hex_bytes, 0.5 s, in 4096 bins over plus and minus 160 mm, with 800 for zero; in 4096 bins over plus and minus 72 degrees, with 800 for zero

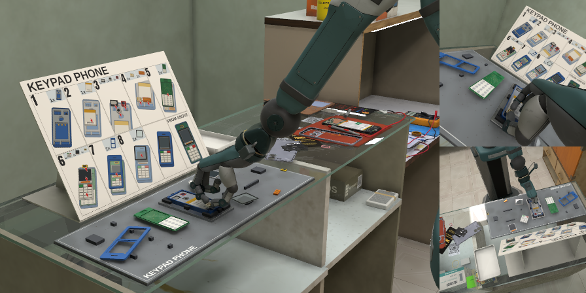R -23 510 1084, -17 97 -15, -80 -5 60, 0, tips 18 35 107, 19 56 108, 7 44 68. Camera 534, 0 33 94, 100 1 0

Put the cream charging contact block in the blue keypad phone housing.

8017F781F8048047FEFFF800800800800800800800800800
